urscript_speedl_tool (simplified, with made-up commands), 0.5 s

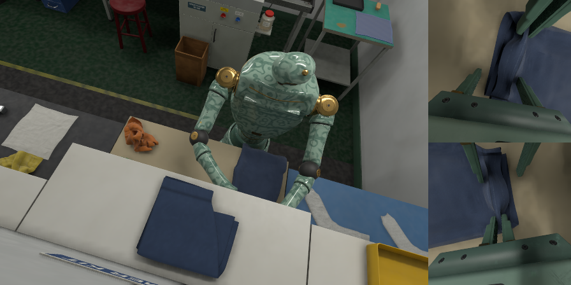R 220 1158 227, 32 93 -19, -18 -14 -97, 11. L 314 1173 183, -26 96 10, 19 -5 98, 77. Base. Camera 1198, 9 89 46, 99 -10 0

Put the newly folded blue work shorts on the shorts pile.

right: speedl(in_tool([0.000, 0.000, 0.000, 0.00, 0.00, 0.00]), a=5)
right: rq_move(242)
left: speedl(in_tool([-0.003, -0.002, 0.012, 0.00, 0.00, 0.00]), a=5)
left: rq_move(78)
set_base([0.000, 0.000, 0.000])
